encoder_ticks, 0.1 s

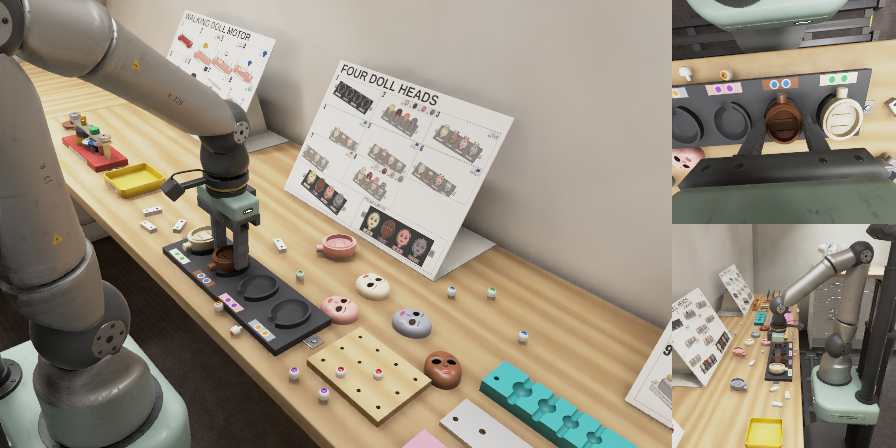R joints -15 -12 -3 140 -1 52 13, 301 58 40, 0 0 -100, 0 100 0, 50. Torso joints 325. Base. Camera -98 -594 558, 60 61 -52, 73 -68 5
1872,1915,2018,3637,2042,2640,2200,50,325,0,0,2048

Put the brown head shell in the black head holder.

1871,1916,2018,3638,2042,2638,2194,63,325,0,0,2048
